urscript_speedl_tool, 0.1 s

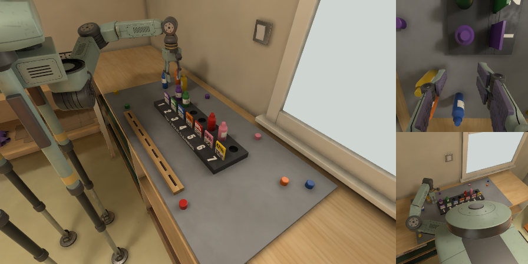R -123 461 1018, 0 100 0, -84 0 -54, 52. Base. Camera 606, 1 64 77, 100 -2 0

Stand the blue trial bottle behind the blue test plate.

speedl(in_tool([-0.233, -0.019, -0.024, 0.00, 0.00, 0.00]), a=5)
rq_move(144)
set_base([0.000, 0.000, 0.00])
